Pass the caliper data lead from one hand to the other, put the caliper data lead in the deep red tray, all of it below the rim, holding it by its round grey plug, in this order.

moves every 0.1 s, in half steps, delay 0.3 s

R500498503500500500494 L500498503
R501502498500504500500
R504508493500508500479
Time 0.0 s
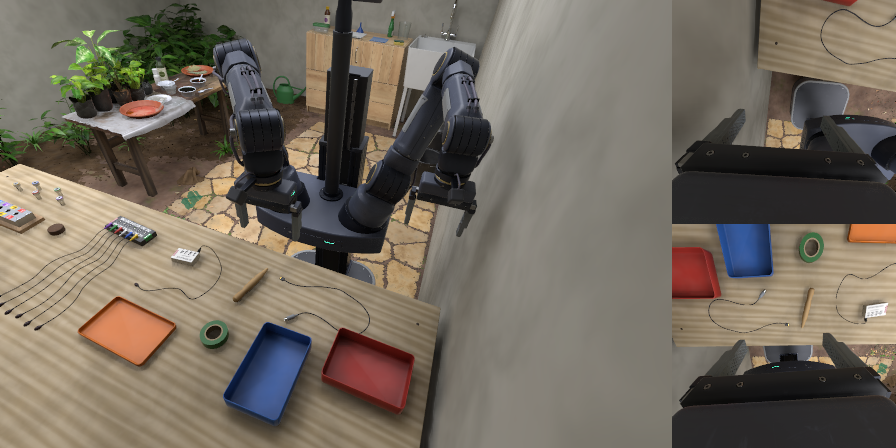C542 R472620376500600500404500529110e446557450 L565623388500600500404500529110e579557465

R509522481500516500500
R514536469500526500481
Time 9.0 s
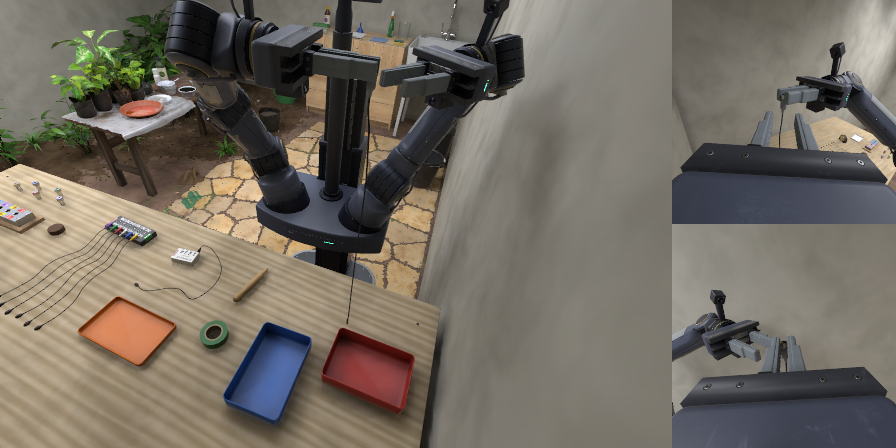C542 R513527349596500473473500404010e442572428 L520533355418500443443499582030e587560460

hold
L499496504
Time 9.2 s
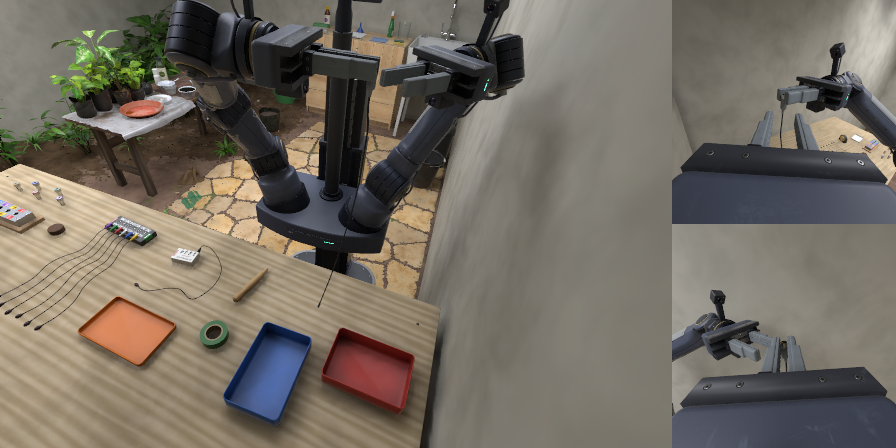C542 R513527349596500473473500404010e442572428 L520533355418500443443499582030e587560460

L498496506
hold
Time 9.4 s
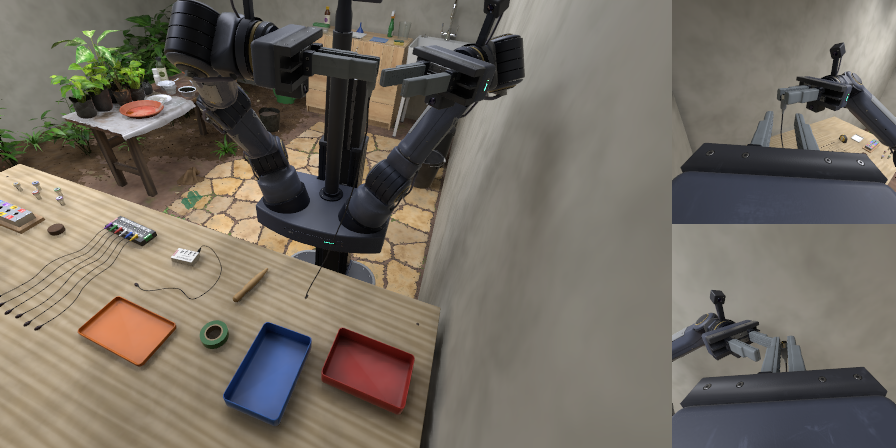C542 R513527349596500473473500404010e442572428 L520533355418500443443499582030e587560460

hold
hold
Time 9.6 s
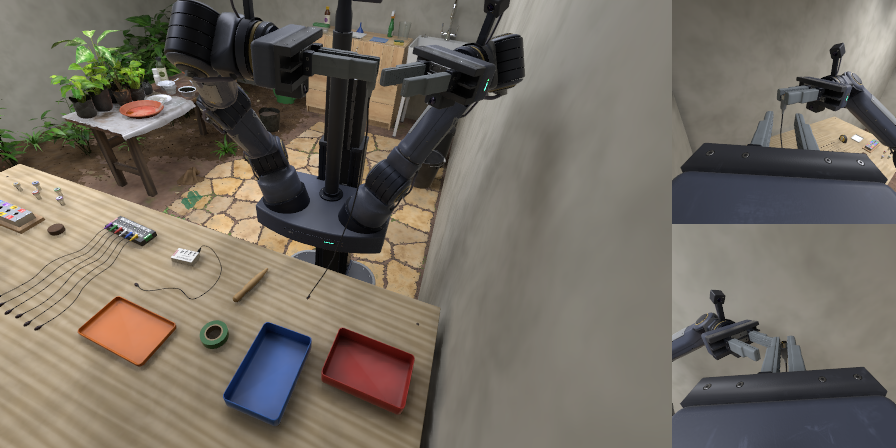C542 R513527349596500473473500404010e442571428 L520532355418500443443499582030e587560460

hold
hold
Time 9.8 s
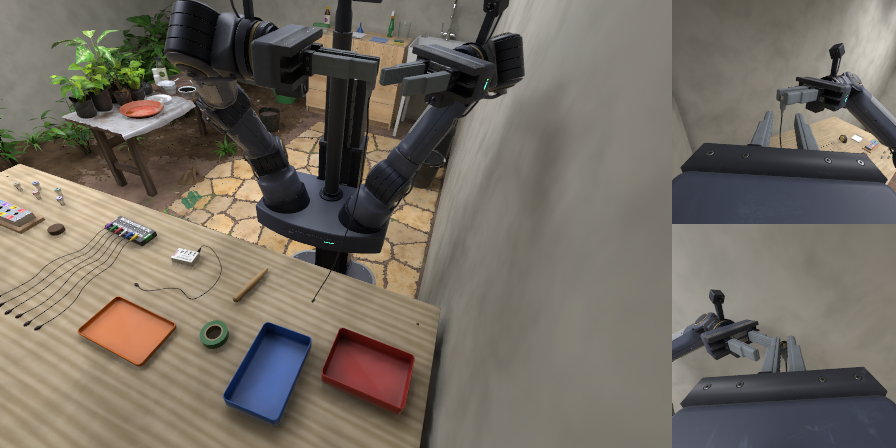C542 R513527349596500473473500404010e442571428 L520532355418500443443499582030e587560460

hold
hold
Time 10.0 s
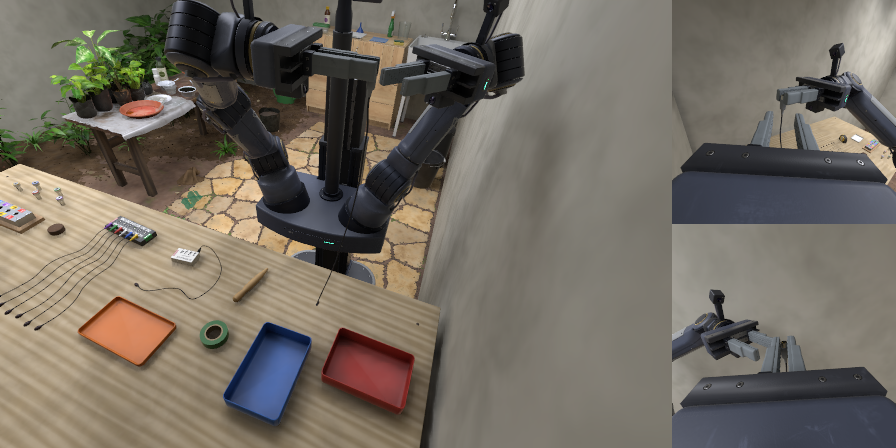C542 R513527349596500473473500404010e442571428 L520532355418500443443499582030e587560460

L499498504
hold
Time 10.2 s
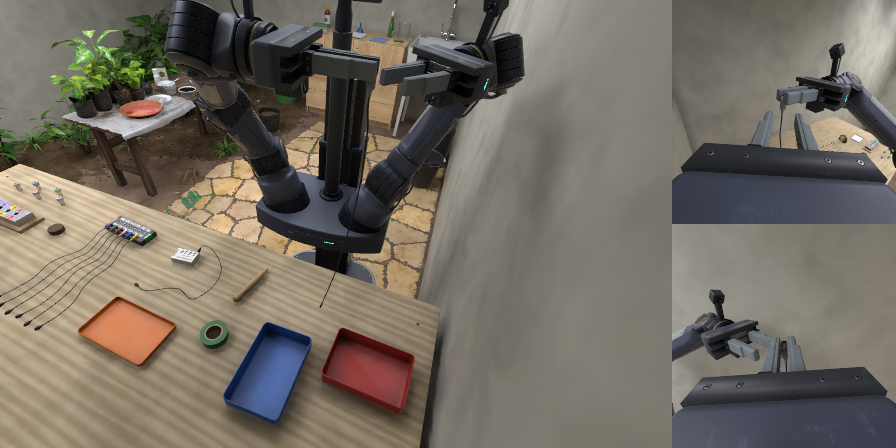C542 R513527349596500473473500404010e442571428 L520532355418500443443499582030e587560460

hold
hold
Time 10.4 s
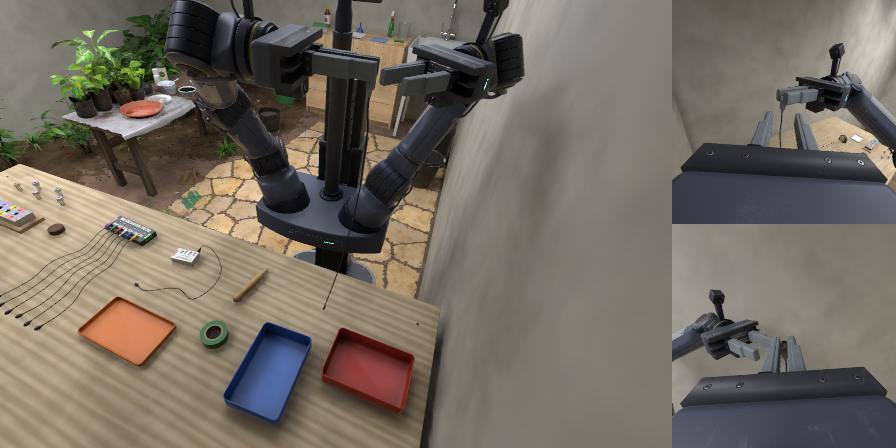C542 R513527349596500473473500404010e442571428 L520532356418500443443499582030e587560460

hold
hold
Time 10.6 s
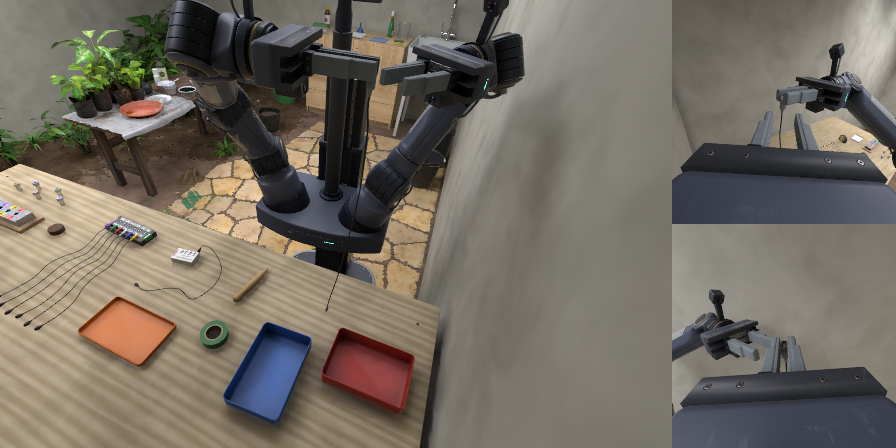C542 R513527349596500473473500404010e442571428 L520532356418500443443499582030e587560460

hold
hold
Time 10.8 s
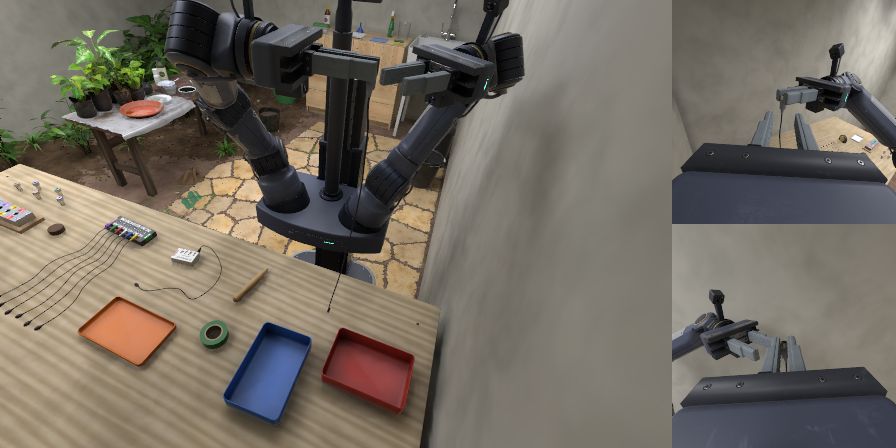C542 R513527349596500473473500404010e442571428 L520532356418500443443499582030e587560460

hold
hold
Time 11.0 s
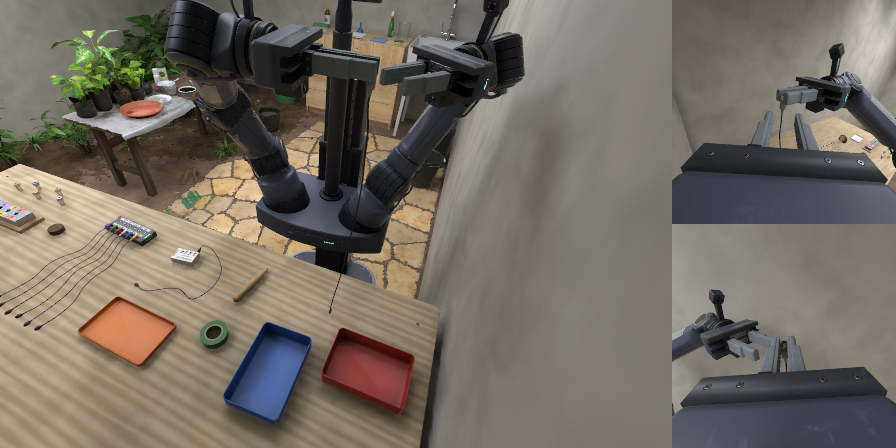C542 R513527349596500473473500404010e442571428 L520532356418500443443499582030e587560460

hold
hold
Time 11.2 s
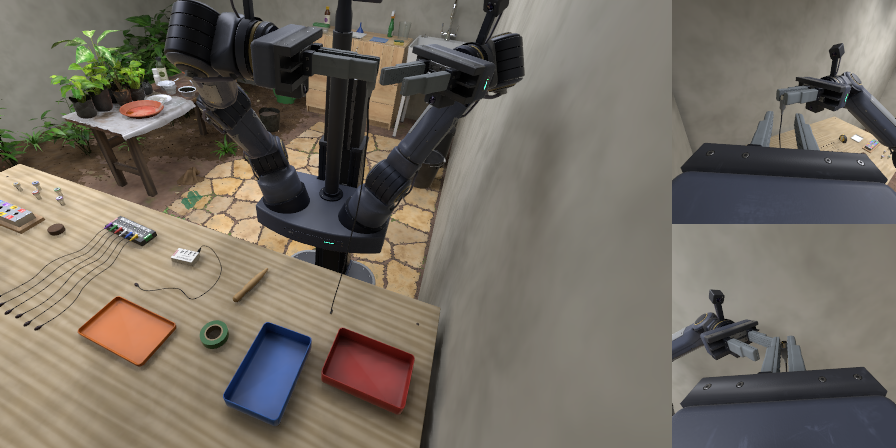C542 R513527349596500473473500404010e442571428 L520532356418500443443499582030e587560460

hold
hold
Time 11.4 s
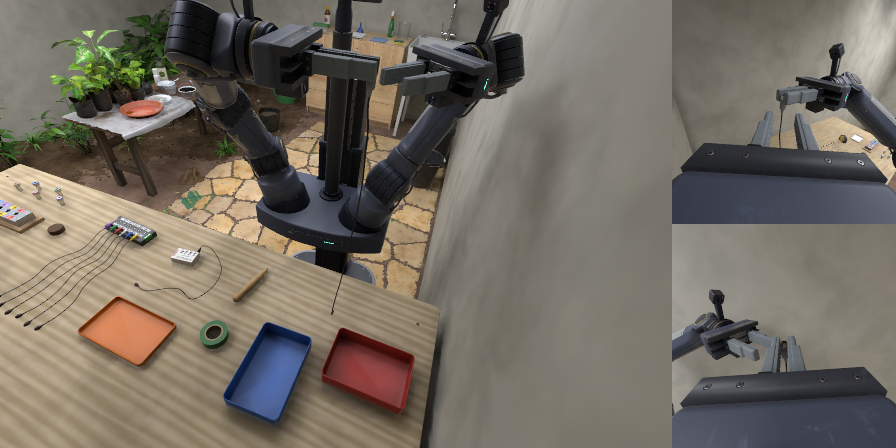C542 R513527349596500473473500404010e442571428 L520532356418500443443499582030e587560460

hold
hold
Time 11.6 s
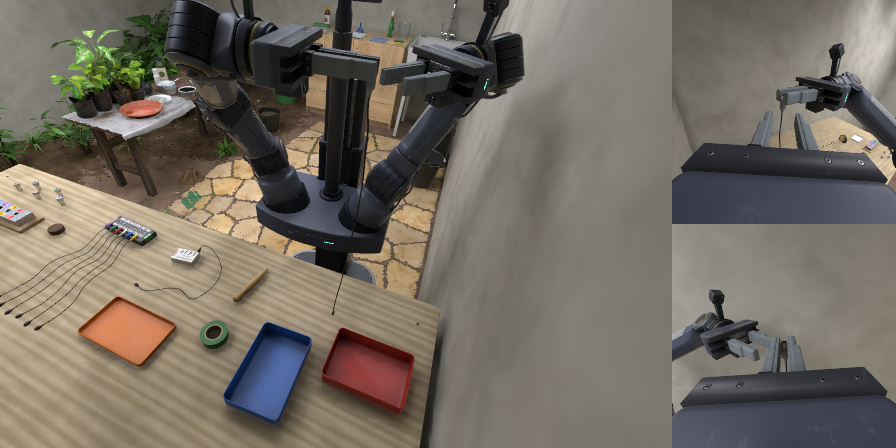C542 R513527349596500473473500404010e442571428 L520532356418500443443499582030e587560460

hold
hold
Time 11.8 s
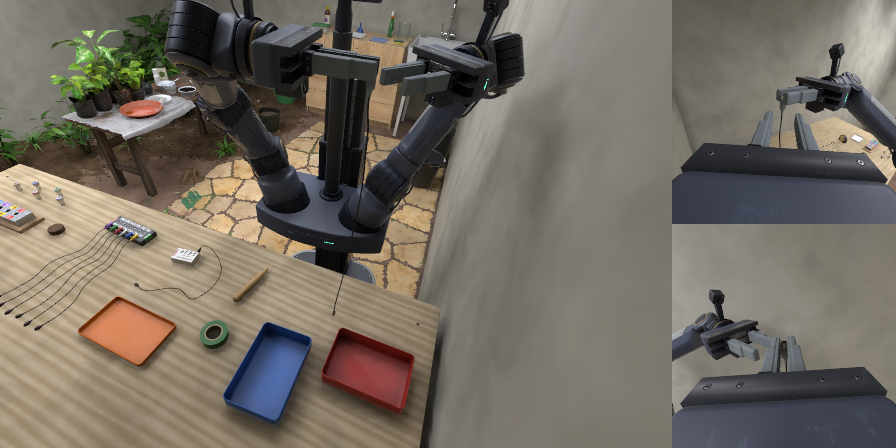C542 R513527349596500473473500404010e442571428 L520532356418500443443499582030e587560460

L485500492
L473500482
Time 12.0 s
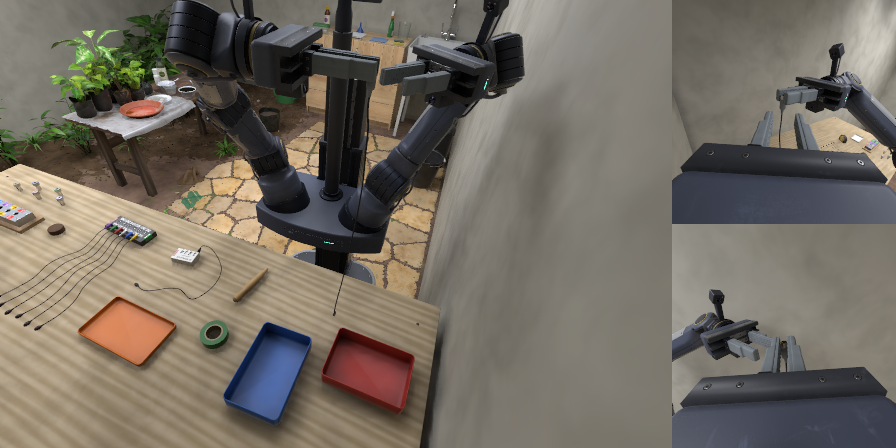C542 R513527349596500473473500404010e442571428 L520532356418500443443499582030e587560460

L461500474
L460500476
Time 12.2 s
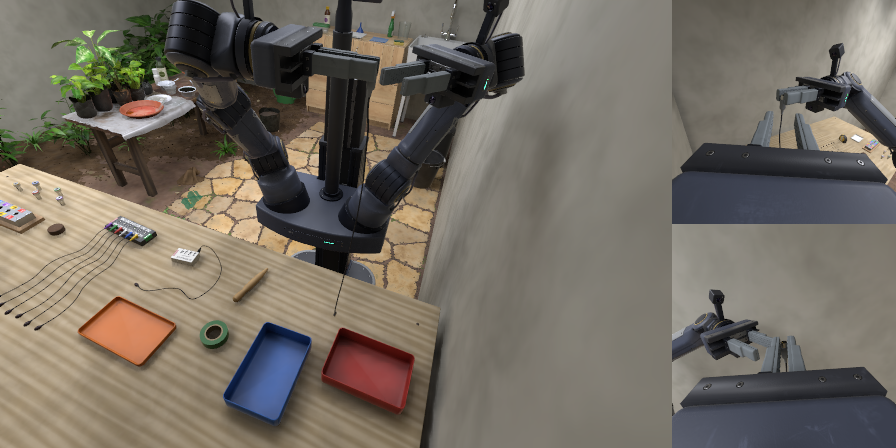C542 R513527349596500473473500404010e442571428 L519532355418500443443499582030e587560459

L468500482
L481498491
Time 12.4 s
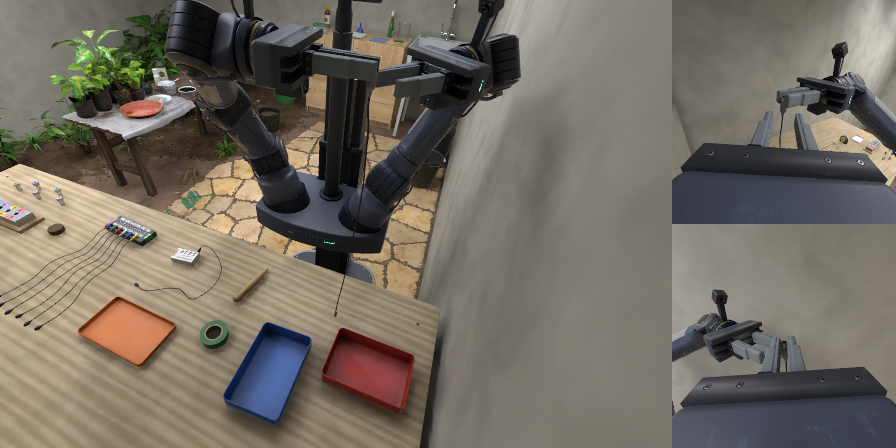C542 R513527349596500472472500404010e442571428 L515532352418500443443499582030e585559456

L491498498
hold
